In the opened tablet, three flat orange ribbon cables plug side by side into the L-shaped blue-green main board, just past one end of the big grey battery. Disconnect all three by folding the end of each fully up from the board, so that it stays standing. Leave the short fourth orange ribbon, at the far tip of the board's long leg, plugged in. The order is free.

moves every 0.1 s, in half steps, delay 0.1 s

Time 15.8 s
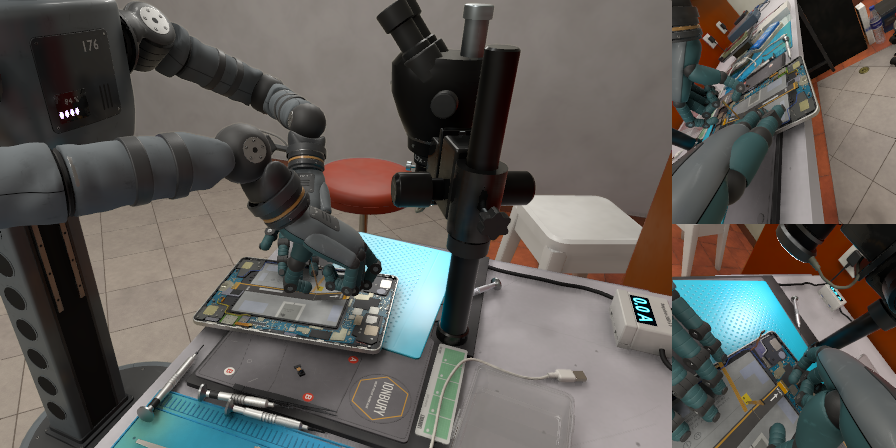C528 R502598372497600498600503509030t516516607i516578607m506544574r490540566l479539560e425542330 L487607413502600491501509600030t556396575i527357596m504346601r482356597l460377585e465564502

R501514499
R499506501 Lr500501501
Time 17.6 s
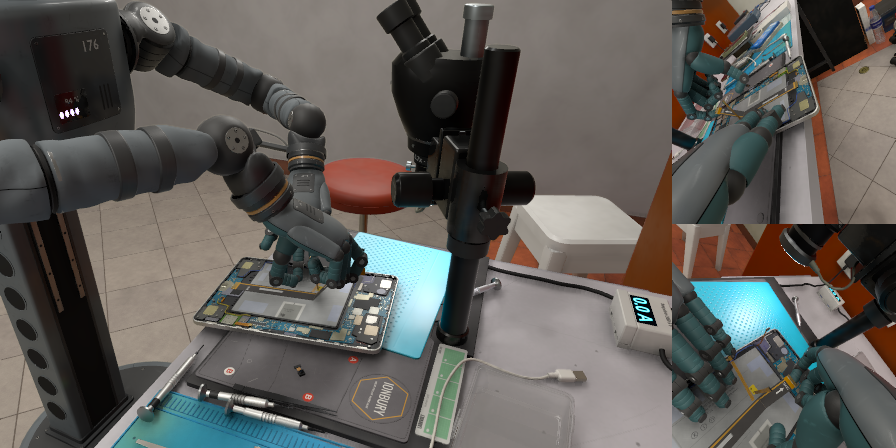C528 R496594373498600497600502509030t516516607i516579607m506544574r490540566l479539560e422541328 L487607413502600491501509600030t556396575i527357596m505345600r482355597l460377585e465564502

R474490507 Lr500501502
R473492508 Lm498530524r500502503
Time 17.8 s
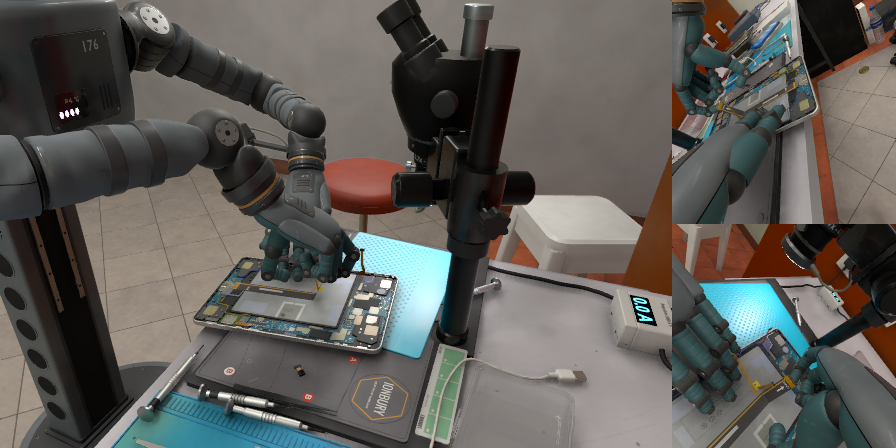C528 R493593373498600497600502509030t516516607i516579607m506544574r490540566l479539560e421540327 L487607413502600491501509600030t556396575i527357596m505345600r482355597l460377585e465564502

R473496508 Lr500501502
R474500507
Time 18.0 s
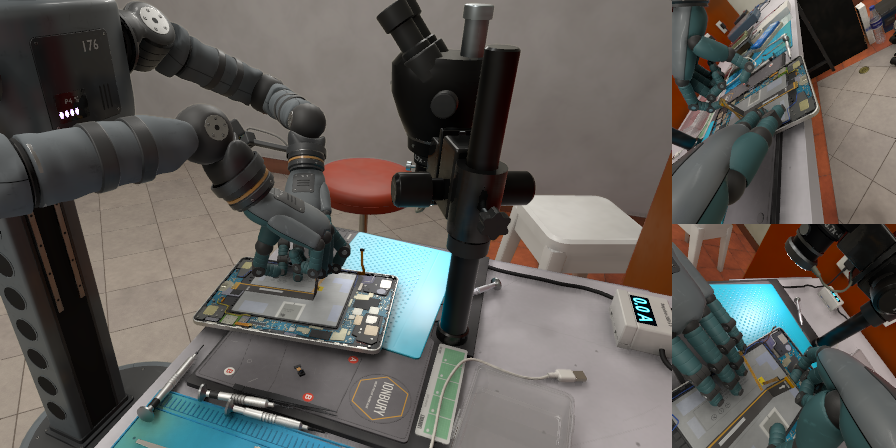C528 R491592374498600497600502509030t516516607i516579607m506544574r490540566l479539560e420540326 L487607413502600491501509600030t556396575i527357596m504345600r482355598l460377585e465564502

R478502506 Lr500501501
R484502503 Lr500502502
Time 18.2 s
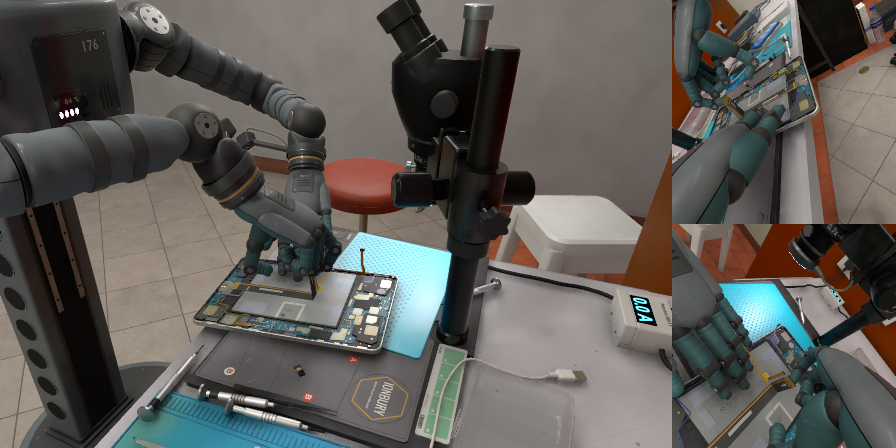C528 R488592375498600498600502509030t516516607i516579607m506544574r490540566l479539560e419540325 L487607413502600491501509600030t556396575i527357596m504345600r482355598l460377585e465564502

R491502502
R497502503i500498500 Lr500501500
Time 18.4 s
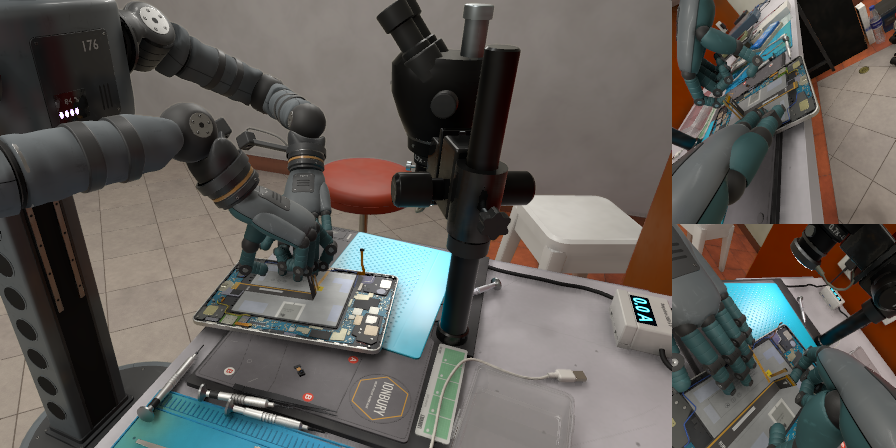C528 R487592375498600497600502509031t516516607i516580608m506544574r490540566l479539560e418540324 L487607413502600491501509600030t556396575i527357596m504345600r482355598l460377585e465564502

R507500499
R516496494
